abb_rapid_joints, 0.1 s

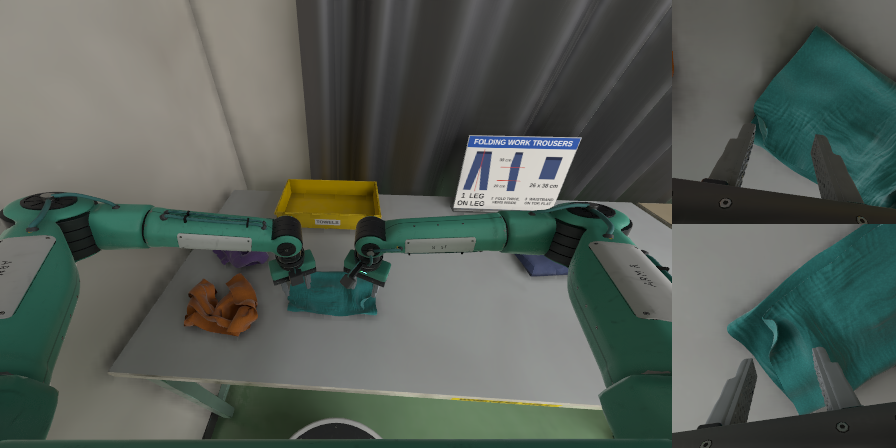R joints 83 30 -101 111 -101 79 -72, 494 -80 61, 0 -1 -100, 44 90 -1, 51. L joints 88 34 -106 113 81 -74 -78, 497 110 62, 0 0 -100, 37 -93 0, 51. Torso joints 633. Base. Head 0 42. Camera 139 0 631, 74 0 -67, 0 -100 0
T_ROB_R: MoveAbsJ [82.9,30.4,-100.6,110.9,-101.1,79.4,-71.5], vmax, fine, tool0;
T_ROB_R: g_MoveTo 51.0;
T_ROB_L: MoveAbsJ [87.8,34.0,-106.5,112.7,80.8,-74.2,-77.9], vmax, fine, tool0;
T_ROB_L: g_MoveTo 50.9;
Set_torso [633.1];
Set_base [0.0,0.0,0.0];
Set_head [-0.1,42.0];

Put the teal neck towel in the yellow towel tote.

T_ROB_R: MoveAbsJ [81.7,30.0,-100.5,111.1,-102.2,79.4,-62.8], vmax, fine, tool0;
T_ROB_L: MoveAbsJ [86.6,33.9,-106.3,113.4,79.5,-74.4,-68.3], vmax, fine, tool0;
Set_base [0.0,0.1,0.0];
